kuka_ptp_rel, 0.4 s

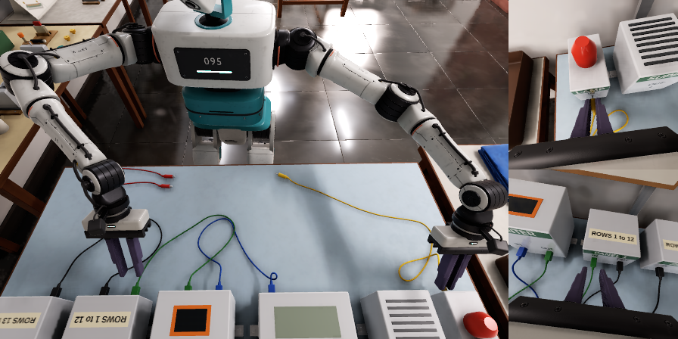R joints 108 30 -120 88 80 -51 60, 641 -164 877, 50 4 -86, 8 -100 0, 30. L joints 69 61 -62 45 84 -61 -17, 612 627 837, 49 4 -87, 7 -100 0, 12. Torso joints 299. Base. Camera 781 160 1544, -57 -5 -82, -7 100 -1

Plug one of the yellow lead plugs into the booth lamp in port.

R: PTP_REL {A1 -0.09, A2 -0.11, A3 0.02, A4 -0.22, A5 0.10, A6 0.01, A7 -0.13}
L: PTP_REL {A1 2.07, A2 -3.86, A3 0.27, A4 -6.60, A5 -0.56, A6 -0.44, A7 -3.15}
L: GRIP(0.0)
SET_base({forward -0.3, left 0.0, turn_left 0.01})
